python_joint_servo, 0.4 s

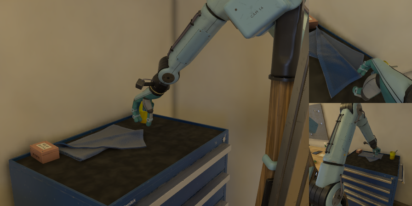R joints -47 34 -5 102 -41 6 50, 711 407 80, 4 3 -100, 83 56 5, 42, tips 15 18 124, 23 76 125, 6 75 125, -10 41 66, -22 39 59. Torso joints 698. Camera -412 508 449, 96 -12 -26, -13 -99 -1
arm.servo_j([-0.820, 0.598, -0.083, 1.782, -0.721, 0.100, 0.872])
arm.gripper.move(0.042)
arm.move_thumb(0.015, 0.018, 0.124)
arm.move_index(0.023, 0.076, 0.125)
arm.move_middle(0.006, 0.075, 0.125)
arm.move_ring(-0.010, 0.041, 0.066)
arm.move_little(-0.022, 0.039, 0.059)
torso.move(0.698)

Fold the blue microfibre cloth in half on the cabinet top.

arm.servo_j([-0.811, 0.599, -0.063, 1.810, -0.742, 0.058, 0.843])
arm.move_thumb(0.015, 0.019, 0.124)
arm.move_little(-0.021, 0.039, 0.059)
